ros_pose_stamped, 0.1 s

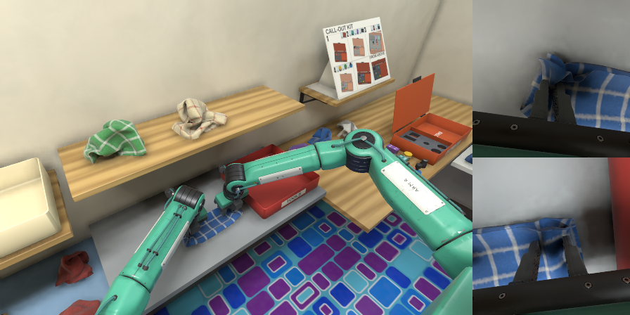R 730 -68 857, 26 0 -96, 1 -100 0, 32. L 727 96 860, 25 0 -97, 1 -100 0, 8. Base. Camera 183 281 1605, 64 -46 -61, -58 -81 -1
right_pose: {position: {x: 0.7302, y: -0.0680, z: 0.8575}, orientation: {x: -0.991, y: -0.003, z: -0.133, w: 0.001}}
right_gripper: {position: 0.0317}
left_pose: {position: {x: 0.7274, y: 0.0964, z: 0.8599}, orientation: {x: 0.992, y: 0.007, z: 0.126, w: 0.001}}
left_gripper: {position: 0.0085}
base: {forward: 0.0000, left: 0.0000, turn_left: 0.000}

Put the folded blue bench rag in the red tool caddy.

right_pose: {position: {x: 0.7306, y: -0.0727, z: 0.8574}, orientation: {x: -0.991, y: -0.003, z: -0.133, w: 0.001}}
right_gripper: {position: 0.0377}
left_pose: {position: {x: 0.7275, y: 0.0964, z: 0.8597}, orientation: {x: 0.992, y: 0.007, z: 0.126, w: 0.001}}
left_gripper: {position: 0.0043}
